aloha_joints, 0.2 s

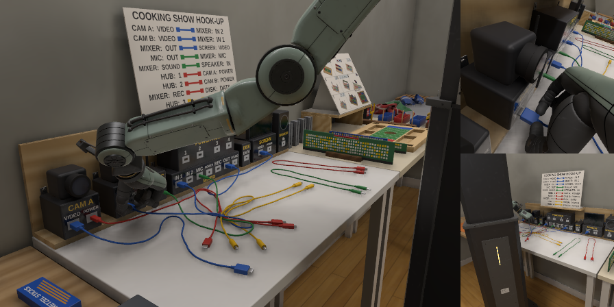R joints 25 31 43 -43 -79 134, 549 -387 39, 22 -28 -94, -79 -62 0, 5, tips 22 39 129, 24 72 131, 8 54 76, -13 52 67. Torso joints 812. Base. Camera 624 500 426, -34 -90 -27, -94 35 -1
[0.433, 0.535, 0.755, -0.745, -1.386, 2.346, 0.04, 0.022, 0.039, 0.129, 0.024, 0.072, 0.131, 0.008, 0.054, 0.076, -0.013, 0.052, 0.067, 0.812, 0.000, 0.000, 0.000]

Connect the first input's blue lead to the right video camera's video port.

[0.435, 0.541, 0.745, -0.745, -1.380, 2.348, 0.00, 0.025, 0.061, 0.117, 0.029, 0.049, 0.116, 0.008, 0.053, 0.076, -0.013, 0.052, 0.067, 0.812, 0.000, 0.000, 0.000]
